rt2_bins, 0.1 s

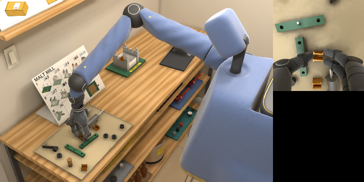R 724 154 33, 0 0 -100, 97 -25 0, 29, tips 0 -26 177, 15 25 178, -15 25 178. Base. Camera -147 1031 1297, 41 -67 -63, -85 -53 1

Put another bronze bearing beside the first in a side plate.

0 128 128 128 128 128 128 210 128 130 128 128 126 128 128 126 128 128 128 128
